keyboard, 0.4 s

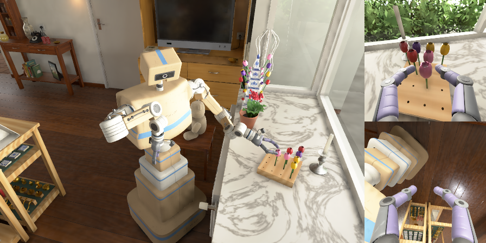R -157 873 943, -14 99 7, -18 5 -98, 36, tips 0 -27 146, 0 26 147. L 522 947 1078, 85 34 -40, -42 0 -91, 42, tips 0 30 146, 0 -29 147. Base. Camera 1110, -1 56 83, 100 2 0

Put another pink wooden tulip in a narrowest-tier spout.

R> x1 L> d6 f18 s3
